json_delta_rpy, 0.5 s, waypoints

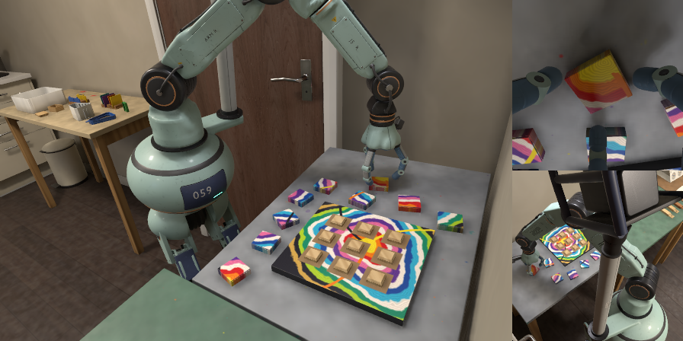R 380 371 40, 0 1 -100, 90 -43 0, 68, tips 0 -42 147, 36 21 146, -36 21 147. Base. Camera 856 -335 525, -74 48 -48, 59 80 -11

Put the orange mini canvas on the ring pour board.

{"arm": {"position": {"x": -4.7, "y": -2.3, "z": -0.7}, "thumb": {"thumb_x": 0.0, "thumb_y": -0.6, "thumb_z": 0.1}, "index": {"index_x": 0.4, "index_y": 0.1, "index_z": 0.1}, "middle": {"middle_x": -0.4, "middle_y": 0.1, "middle_z": 0.1}}, "base": {"forward": 0.0, "left": -0.2, "turn_left": 0.0}}
